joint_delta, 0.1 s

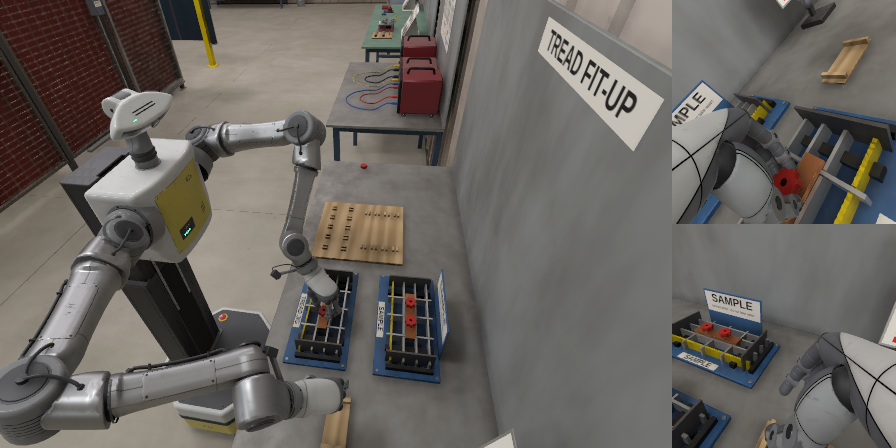R joints 51 90 -59 108 105 -33 26, 628 -400 152, -5 50 -87, 99 10 0, 21, tips 14 25 134, 17 77 136, 7 47 80, -11 43 71. L joints 108 19 -120 109 39 -45 117, 563 -144 61, 0 1 -100, -88 48 0, 23, tips 15 -30 134, 25 -69 135, 6 -70 135, -11 -44 66. Torso joints 748. Base. Camera 730 -753 959, -14 74 -66, 99 17 -3

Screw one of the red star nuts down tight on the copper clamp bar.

R499501501499502500498501t500500500i501500500m500500500r500500499 L488544468454392741316485t502479494i498510497m500510496r500499497 B500500500
